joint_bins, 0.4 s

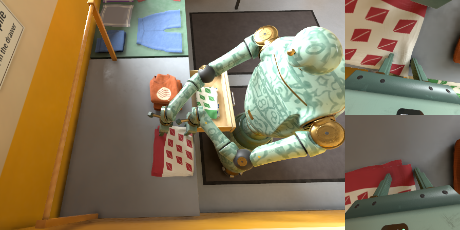R joints 67 3 -59 47 67 -94 -97, 638 -89 815, 22 -4 -97, -30 -95 -3, 62. L joints 64 2 -77 78 73 -103 86, 500 -46 815, 25 -4 -97, -30 -95 -4, 47. Torso joints 312. Base. Camera 674 317 1896, -10 -40 -91, -96 27 -1

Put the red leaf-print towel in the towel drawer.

130 124 128 122 127 129 127 103 128 130 128 129 129 127 127 83 128 128 128 128
